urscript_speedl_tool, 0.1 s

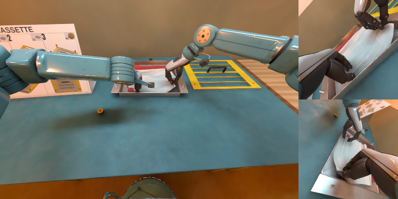R 122 333 398, 13 99 -4, -95 14 28, 0, tips 14 38 125, 20 51 126, 4 50 125. L -55 355 369, 1 100 9, -6 9 -99, 16, tips 15 -32 124, 21 -63 125, 4 -63 125. Base. Head 0 50. Camera 379, 0 77 64, 100 0 0

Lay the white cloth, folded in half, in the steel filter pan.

speedl(in_tool([0.000, 0.000, 0.000, 0.00, 0.00, 0.00]), a=5) # right
rq_move(254) # right
set_thumb([0.000, 0.000, 0.000]) # right
set_index([0.000, 0.000, 0.000]) # right
set_middle([0.000, 0.000, 0.000]) # right
speedl(in_tool([0.002, 0.009, 0.005, 0.00, 0.00, 0.00]), a=5) # left
rq_move(233) # left
set_thumb([0.000, -0.047, -0.004]) # left
set_index([0.000, 0.020, 0.000]) # left
set_middle([0.000, 0.025, 0.000]) # left
set_base([0.000, 0.000, 0.00])
set_head([0.00, 0.00])
